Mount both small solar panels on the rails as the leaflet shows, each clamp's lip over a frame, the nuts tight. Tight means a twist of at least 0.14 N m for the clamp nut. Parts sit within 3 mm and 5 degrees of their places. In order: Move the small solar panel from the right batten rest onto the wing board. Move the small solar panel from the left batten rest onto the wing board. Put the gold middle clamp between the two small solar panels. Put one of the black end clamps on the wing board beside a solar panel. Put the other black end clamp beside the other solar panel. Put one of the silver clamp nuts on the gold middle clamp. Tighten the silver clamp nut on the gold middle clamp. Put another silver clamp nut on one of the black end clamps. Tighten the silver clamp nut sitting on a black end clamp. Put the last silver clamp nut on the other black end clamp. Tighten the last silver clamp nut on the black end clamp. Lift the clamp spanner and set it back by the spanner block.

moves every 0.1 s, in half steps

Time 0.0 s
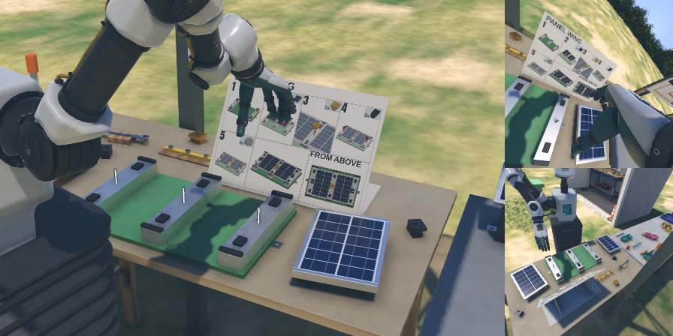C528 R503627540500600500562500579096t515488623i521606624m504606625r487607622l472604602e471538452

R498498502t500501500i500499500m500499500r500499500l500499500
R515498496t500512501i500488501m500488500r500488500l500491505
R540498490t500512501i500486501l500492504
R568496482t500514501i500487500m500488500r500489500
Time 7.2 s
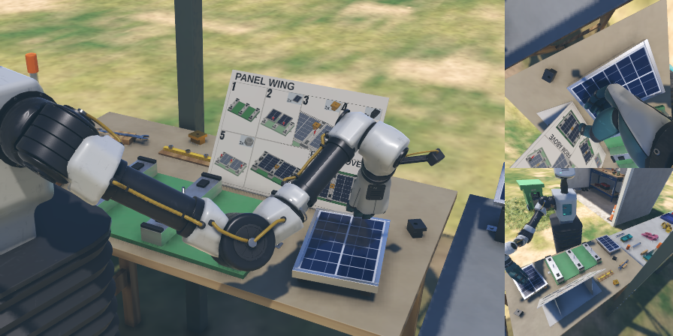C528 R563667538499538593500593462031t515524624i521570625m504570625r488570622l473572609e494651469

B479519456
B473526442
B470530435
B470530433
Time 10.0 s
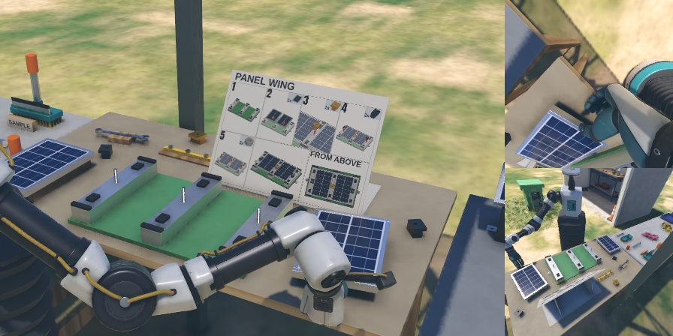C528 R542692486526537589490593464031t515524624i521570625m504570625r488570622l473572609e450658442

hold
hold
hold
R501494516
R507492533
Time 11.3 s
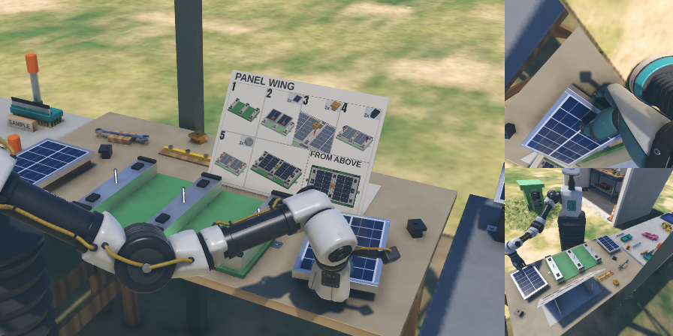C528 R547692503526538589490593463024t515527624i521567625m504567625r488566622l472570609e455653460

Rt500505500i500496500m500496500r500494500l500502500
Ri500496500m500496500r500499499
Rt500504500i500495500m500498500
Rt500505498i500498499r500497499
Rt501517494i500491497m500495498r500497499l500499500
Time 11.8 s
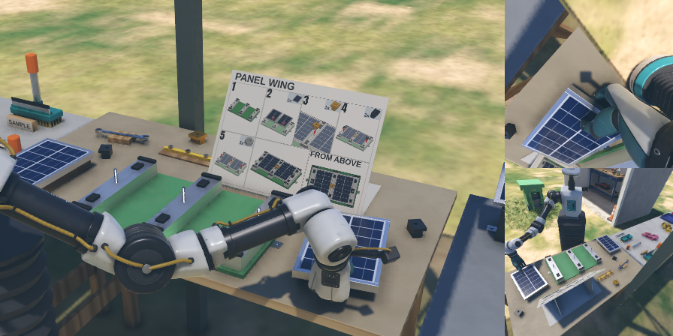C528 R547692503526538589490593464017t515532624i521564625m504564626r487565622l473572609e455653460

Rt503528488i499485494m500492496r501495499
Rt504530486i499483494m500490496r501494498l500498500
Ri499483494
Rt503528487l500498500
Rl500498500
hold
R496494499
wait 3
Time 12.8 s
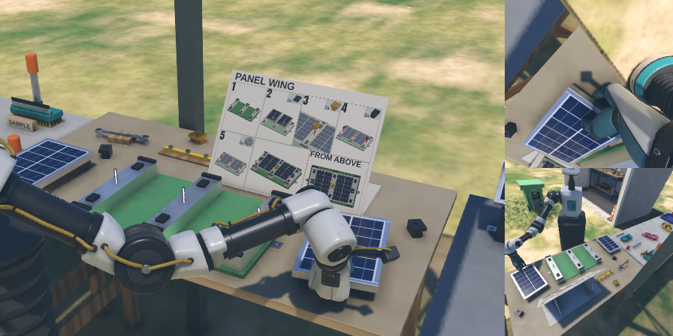C528 R547692503526537589490593464014t515535623i521563625m503564625r488565622l472571609e455653460

R496484497510500500500
R494474497521500497500
R497464495530502493500m501490496l501498500
R494458497534502491500
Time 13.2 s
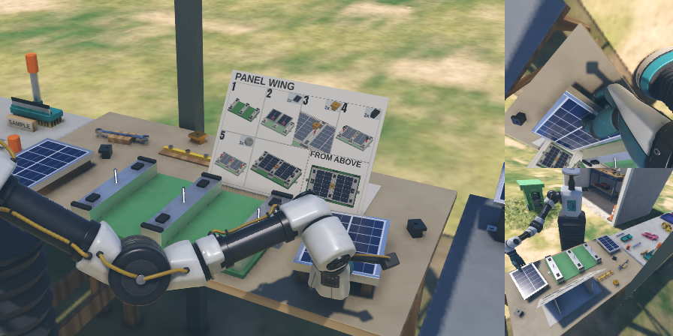C528 R547687503528524593493597477012t515535623i521563625m504563625r488564621l473569609e453655454

R496438497534500491500i499482494m501489496l500498500
R496418499532500491500
R498396500530500493500
R495390503526502492500t504529487i500483494m500491496r500497499l500498500
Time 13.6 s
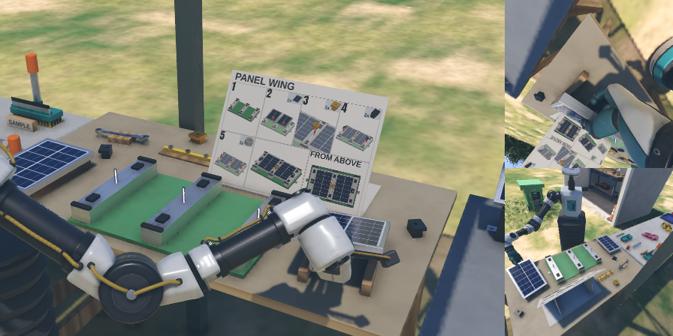C528 R547675503529506596498600495013t515534624i520562625m504563625r488562621l473568609e452656445

R492404523519510493500
R485434546515518494500
R481474556511522498500r500498500l500498500
R486492550507522497500
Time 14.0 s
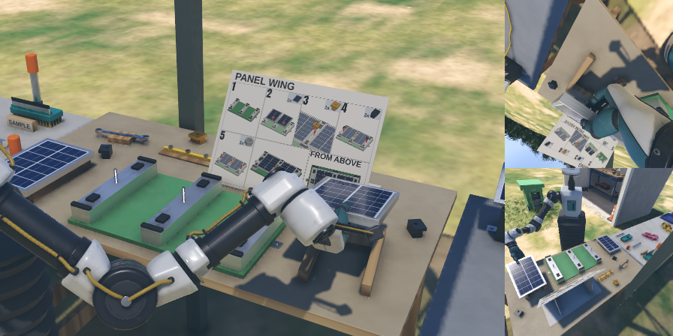C528 R545661510540496592501600504014t516534624i521562625m504563624r488562621l473565609e450659444

R491502531504514499500
R494498513l500498500
hold
R496494499507500497500
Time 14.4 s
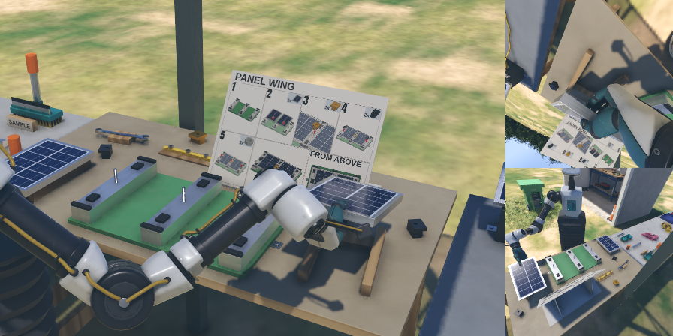C528 R545662513544496590501600504014t516534624i521562625m504563624r488562621l473563609e447662447

Rl500498499
hold
hold
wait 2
R497492504
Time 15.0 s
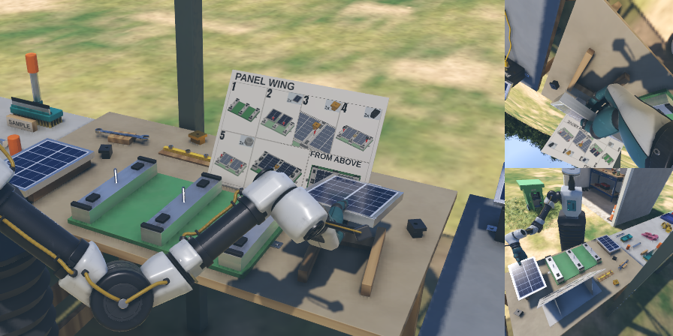C528 R545662513544495590502600505014t516534624i521562625m504563624r488562621l473561608e447662447

hold
hold
hold
hold
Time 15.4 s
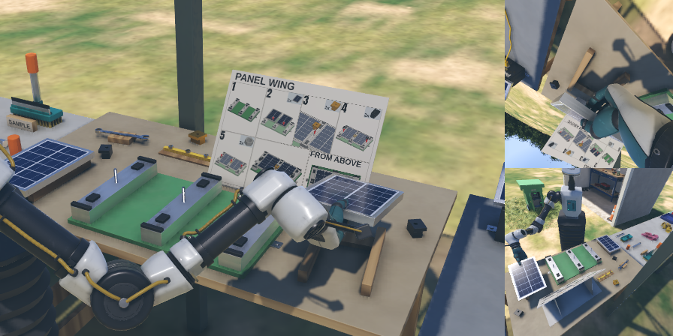C528 R545662513544495590502600505014t516534624i521562625m504563624r488562621l473561608e447662447

B497504500
B491511500
B484520500
B478528500
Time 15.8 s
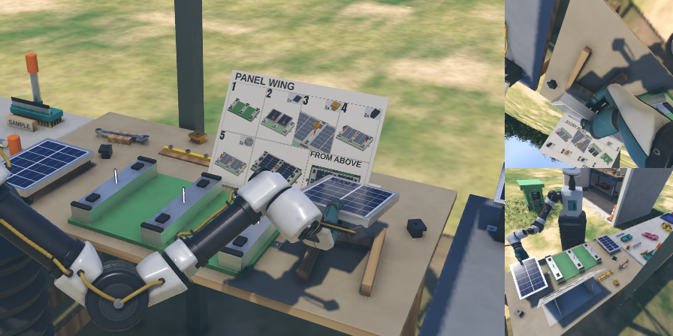C528 R543663514544495589501600505014t516534624i521562625m504563624r488562621l473561608e442662449

B472535501
B467541501
B465545501
B463548500
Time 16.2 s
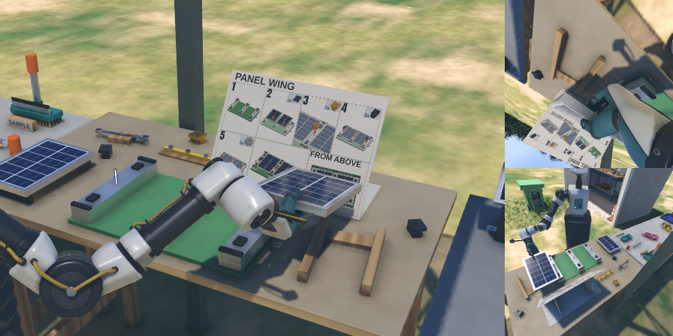C528 R521662521544495590502600505014t516534624i521562625m504563624r488562621l473561608e423662455

B461550500
B461549500
B462547501
B466543501
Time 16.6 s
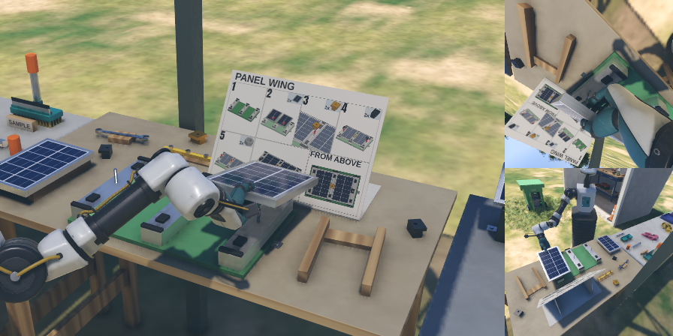C528 R496662530544495590502600505014t516534624i521562625m504563624r488562621l473561608e399662463

B470539500
B474533500
B480525500
Rt502531486i499483493 B486517500
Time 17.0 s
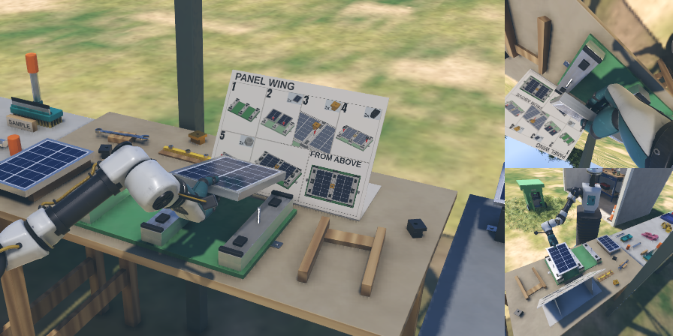C528 R480662535544495590502600505014t516534624i521562625m504563624r488562621l473561608e382662469

B493509500
hold
hold
hold
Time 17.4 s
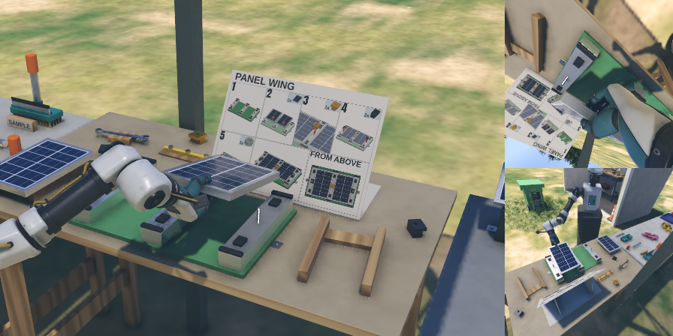C528 R478662535544495590501600505014t515534624i521562625m504563624r487562621l473561608e380662470

hold
hold
hold
hold
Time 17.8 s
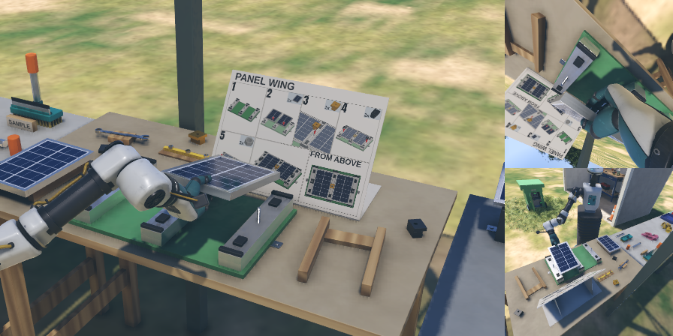C528 R477662536544495590502600505014t515534624i521563624m504563624r487562621l473561608e379662470

hold
hold
hold
R493518495507496493500
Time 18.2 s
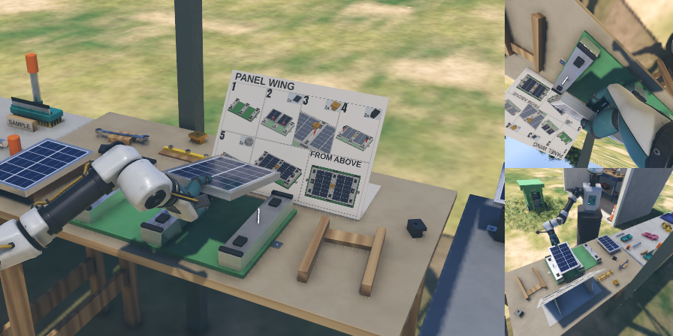C528 R477662536544495590502600505014t515534624i521563624m504563624r487562621l473561608e379662470

R492544489512494488500
R492562489
R495550493
R496528501
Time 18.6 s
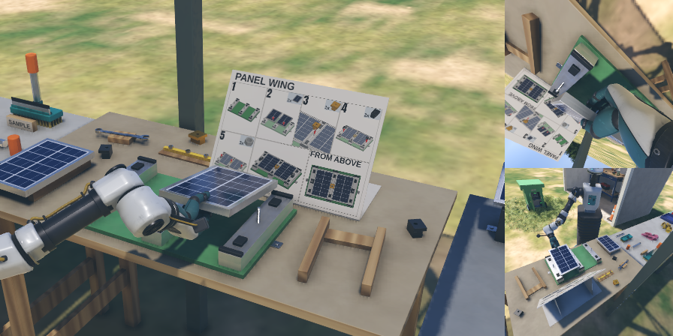C528 R477672534541489591506599509014t515534624i521563625m504563624r487562621l473561608e376665467

hold
R496494501
hold
hold
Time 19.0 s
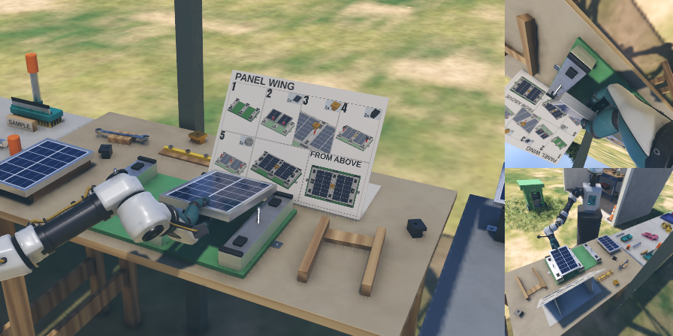C528 R476674534541489591506599509014t515534624i521563625m504563624r487562621l473561608e376665467

hold
hold
R496496501
R496500501505500497500
R496504501
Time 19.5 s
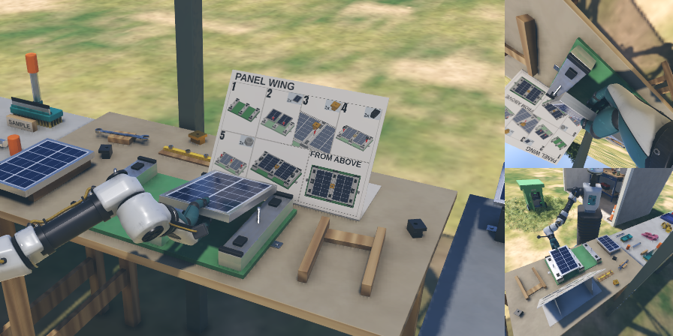C528 R476674534541489591506599509014t515534624i521563625m504563624r487562621l473561608e376665467

R496506501
R496506501
R496506501502500500500
R496506501495500503500
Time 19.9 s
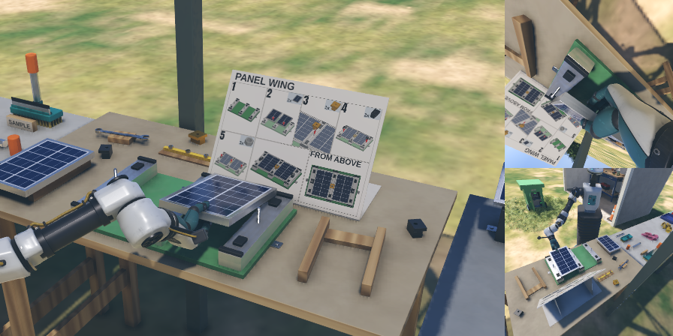C528 R476677534541488590507599510014t515534624i521563625m504563624r487562621l473561608e375666467

R496508499489500506500
R494508499485502508500
R494510499485502508500
R496510499484502510500
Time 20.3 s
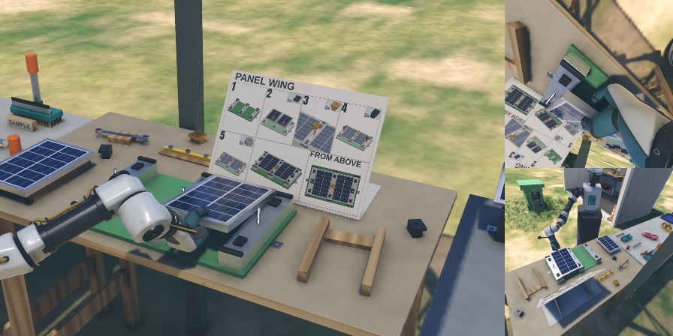C528 R476680534542498591502600501013t515535623i521563625m504563625r487563622l473561608e376666470

R496510499482502509500t502528487i499481493m501489496
R496512499482502509500
R496512501482500509500
R498512500482500511500
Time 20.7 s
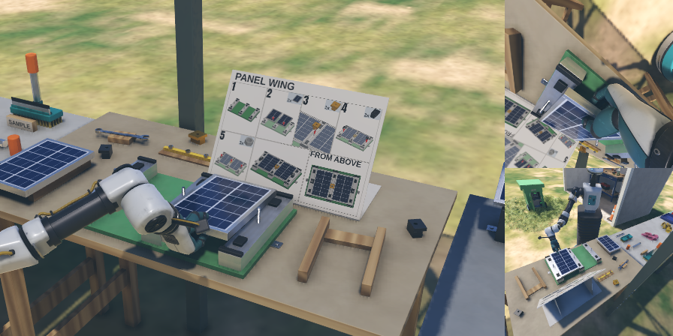C528 R476683533543511590497599490012t515537623i520564625m504564626r487564622l473564609e377665474

R496512501480502511500t503526488i500480492r500495499
R496510501480502511500
R496512501478502513500t502519493i500485495m501491496r500496499l500497500
R498506502t501507498i500495499m500497499r500498499l500498500
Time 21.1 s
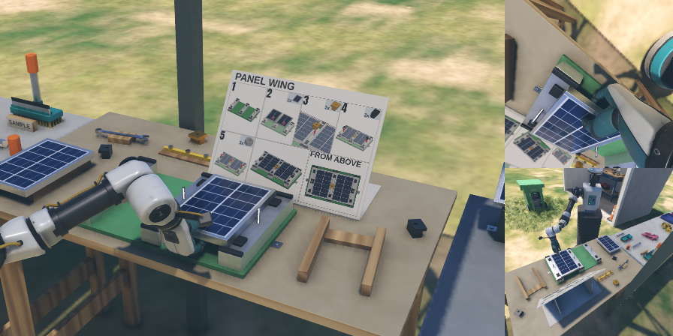C528 R476687533543524587490597478012t514537622i520564625m504564626r487565623l472567609e379663480

Rt500499500i500501500m500501500r500501499l500499500
R496498501497500504500t500498500i500503500m500503500r501503499l500501499
Rt500496500i500505500m500505500r501505500l500502499
Rt500491501i500507500m500506500r501506500l500504500
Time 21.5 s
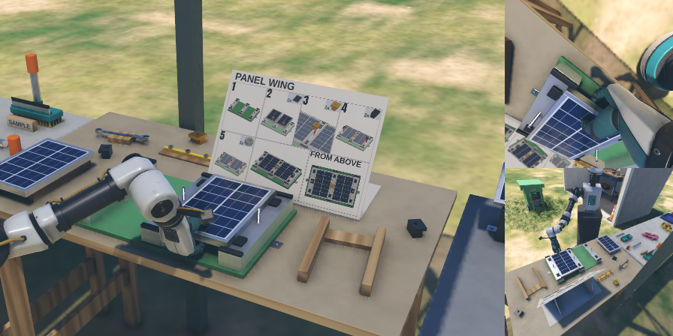C528 R476688533542530586488595473018t514533623i520566625m504566626r487567622l473569609e379662482

R498496500t501490501i501503500m500503500r500503500l500505500
Rm500501499l500503500
R494494489t501497500
R484496473l500499500
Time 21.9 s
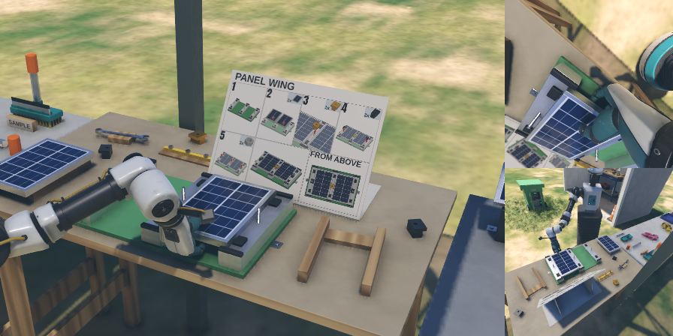C528 R476688533542530586487595473032t515523624i521570625m504570625r487571622l473573609e380662481

R476496458
R475494452
R473484451
R472470449
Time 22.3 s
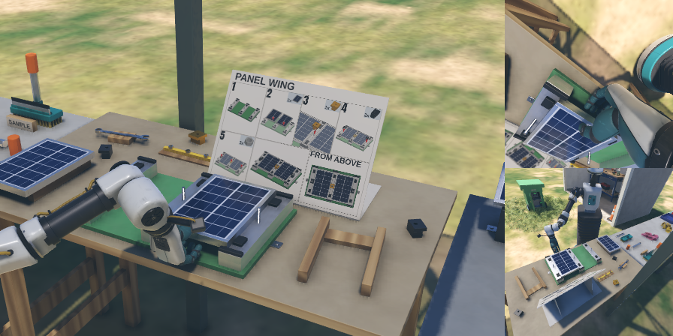C528 R471687524542531585487595473031t515524624i521570625m504570625r487571622l473572609e376665471

R465452454498500502500
R453436464
R440438496498500502500
R429456537498500502500
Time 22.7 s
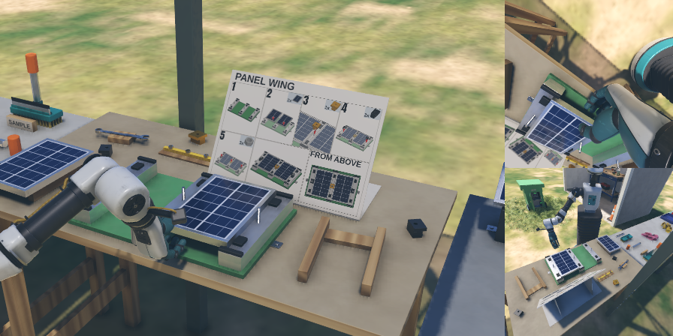C528 R465679517542532585486595471031t515524624i521570625m504570625r487571622l473572609e374665458

R424472571495500503500
R423480587495502503500
R428480586496502501500
R431482580496502501500
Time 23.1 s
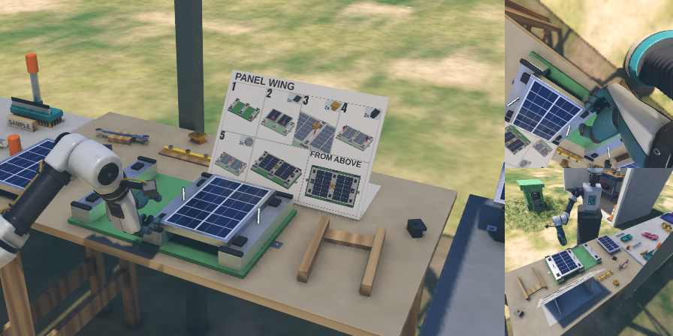C528 R449673532543535583484594469031t515524624i521570625m504570625r487571622l473572609e368672472

R439484567496502501500
R453486553
R470490534
R485494516
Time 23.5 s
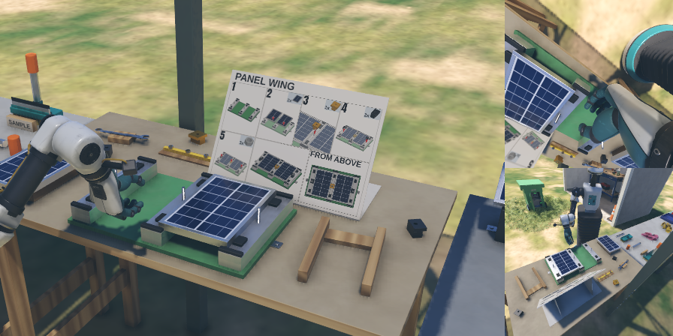C528 R439671542544537582483593467031t515524624i521570625m504570625r487571622l473572609e362676488

hold
hold
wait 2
R498498502
hold
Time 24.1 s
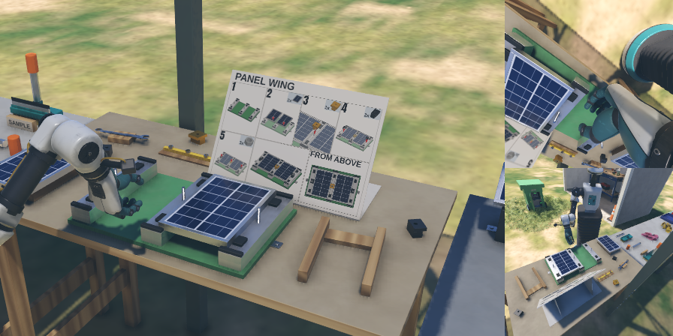C528 R439671543543537582483593467031t515524624i521570625m504570625r487571622l473572609e361676489

hold
hold
B499501500
B496505500
B492512500
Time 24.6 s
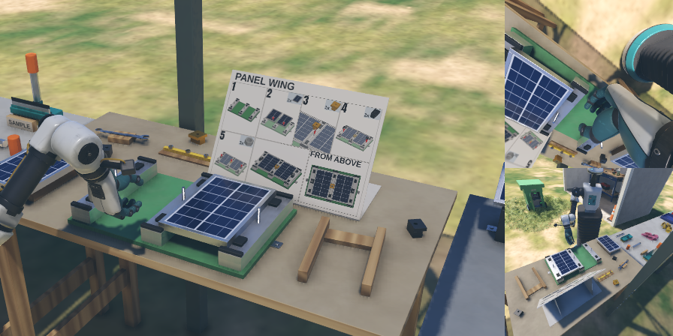C528 R438672543543537582482593467031t515524624i521570625m504570625r487571622l473572609e360676489

B487518499
R491494505498500500500 B483524499
B479530499
B475535499
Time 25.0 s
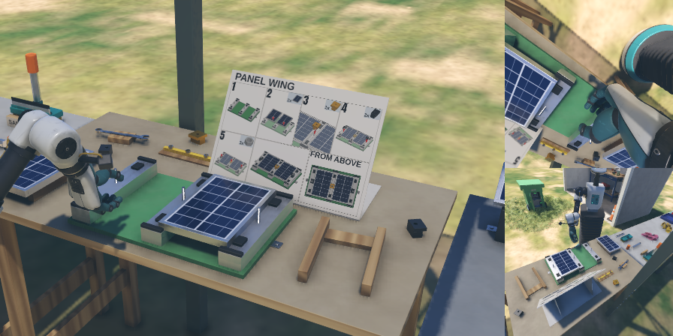C528 R425672548543538582482593466031t515524624i521570625m504570625r487571622l473572609e349676494

B471539499
B469543499
B467546499
B465549499
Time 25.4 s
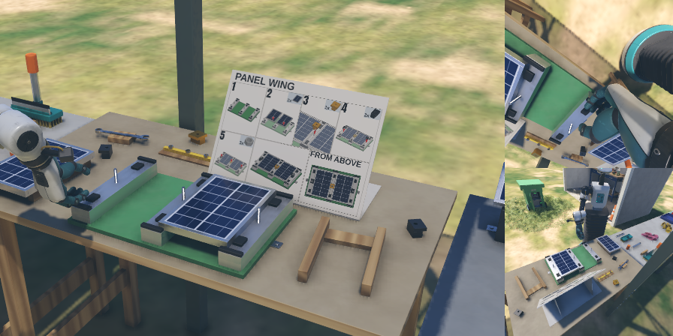C528 R408671554544538582482593467031t515524624i521570625m504570625r487571622l473572609e330676501

B464551499
B463552499
B463551499
B463551498
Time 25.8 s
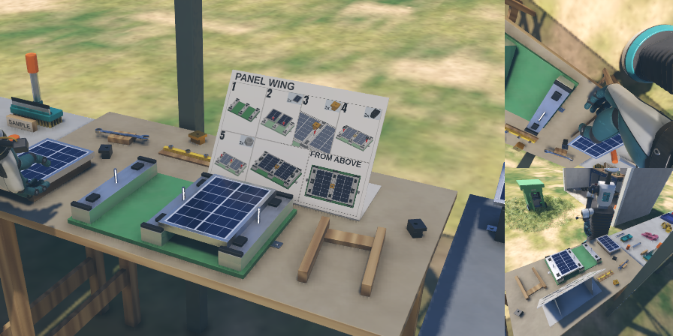C528 R380671564544538581482593467031t515524624i521570625m504570625r487571622l473572609e305676510

B465548498
B467546499
B469543499
B472540499
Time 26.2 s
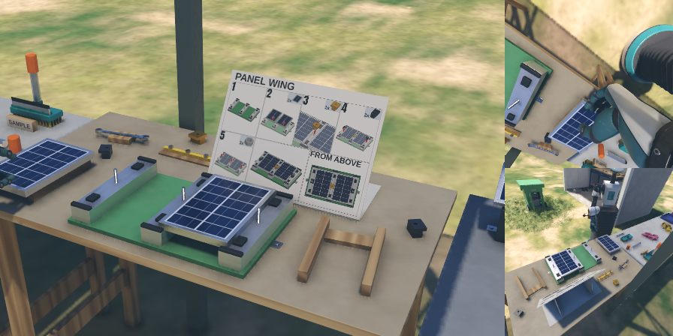C528 R359671571544538581482593467031t515524624i521570625m504570625r487571622l473572609e283676517

B475535499
B478530499
B482524499
B487519500
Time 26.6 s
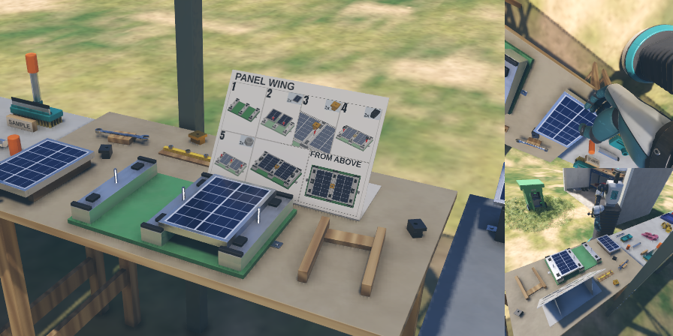C528 R346671576545538581482593467031t515524624i521570625m504570625r487571622l473572609e269676523

B492513500
B496506500
hold
hold
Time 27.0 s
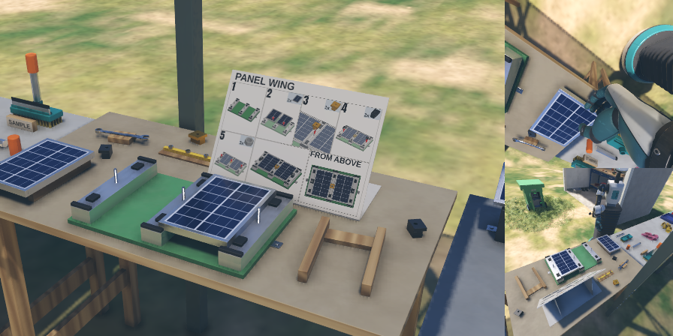C528 R343672577545538581482593467031t515524624i521570625m504570625r487571622l473572609e265676524

hold
hold
hold
R500522498
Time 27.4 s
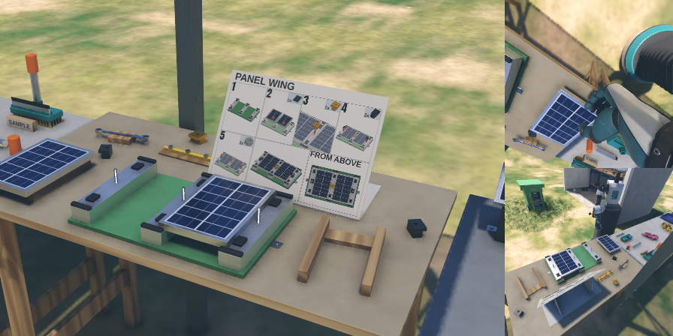C528 R343672577544538581482593467031t515524624i521570625m504570625r487571622l473572609e265676525

R507550491
R510574487500498500500
R509574491
R504568499
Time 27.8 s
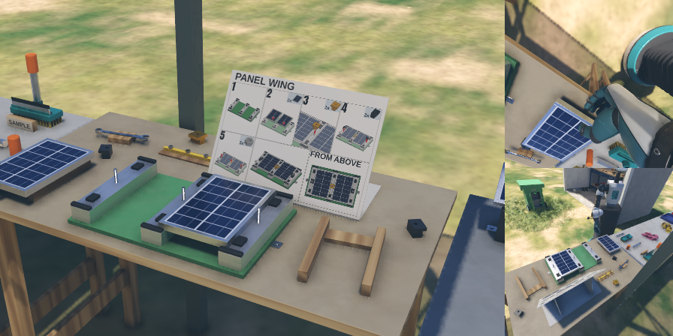C528 R346686575544538582482593467031t515524624i521570625m504570625r487571622l473572609e262678520

R501554504
R497530506
R498510502
R498498500
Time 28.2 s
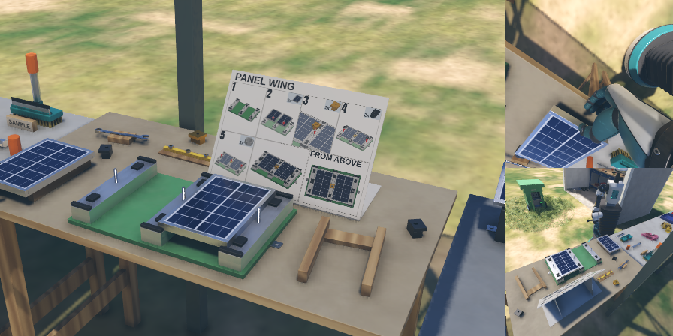C528 R346692576544538582482593467031t515524624i521570625m504570625r487571622l473572609e259680520

hold
hold
R505496517
R513496534
R517496543
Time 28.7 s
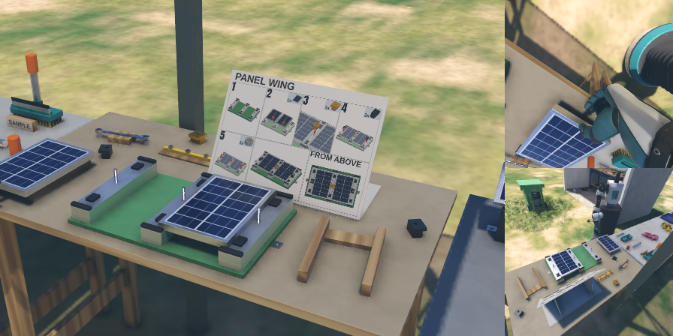C528 R347692578544538582482593467031t515524624i521570625m504570625r487571622l473572609e260679523

R517496543500500498500
R518496541
R518496539
R518496537
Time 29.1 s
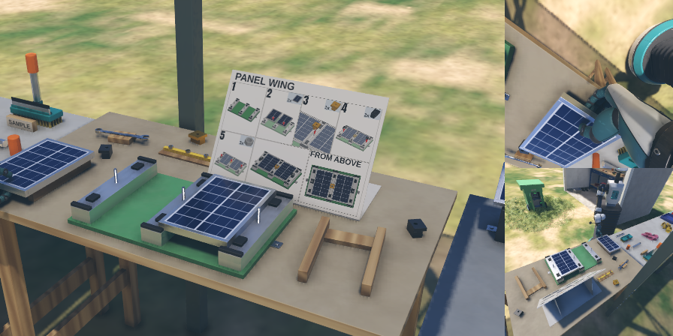C528 R351692587544537582483593467031t515524624i521570625m504570625r487571622l473572609e262676531

R517496535t500503501i500495500m500496501r500494499l500495500
R508496524
R502496511500502500500t500504500i500494500m500495500r500494500l499500500
Rt500505500i500494500m500494500r500495500l500501500
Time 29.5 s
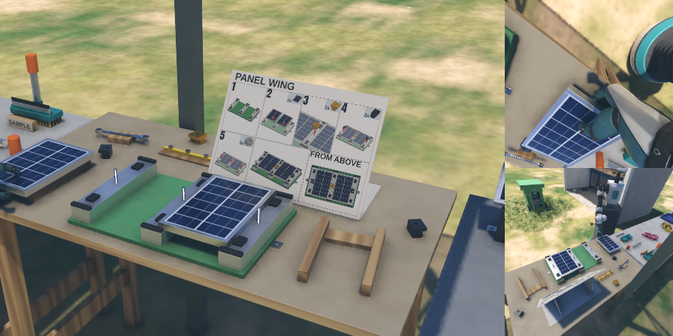C528 R354692592544537582483593467024t515526625i521565626m504566626r487566622l472570609e264674536

Rt500505500i500494500m500494500r500501500
Rt500504500i500499500m500494500r500501499
Rt500505500i500501499m500500499
Rt500507498i500493498m500496498r500499500
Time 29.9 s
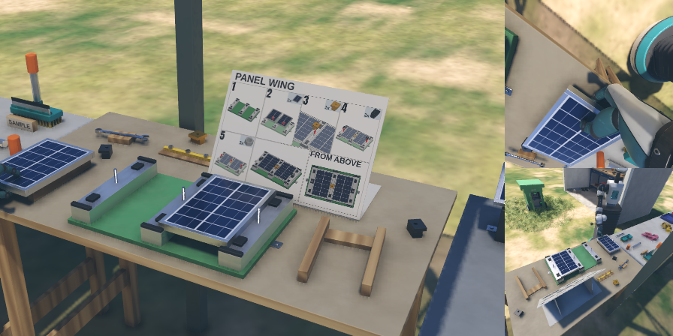C528 R354692592545537581483593467018t515531625i521564626m504563627r487566621l473571609e264674536

Rt501518493i499485495m500492496l500499500
Rt503528488i499479493m500487495r501496499l500498500
Rt503531486i499479492r501496499
Rr500496499l500498500
R496496497
Rl500498500
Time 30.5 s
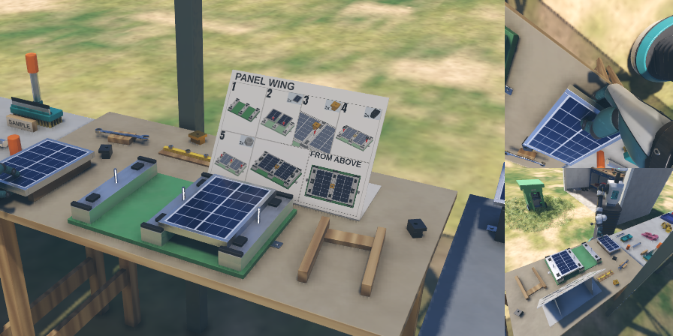C528 R354692592545537582483593467013t515533624i523561625m504562626r487564621l473569609e264674536

hold
hold
R496484497509500495500
R496474497518498491500
R496464497527498486500
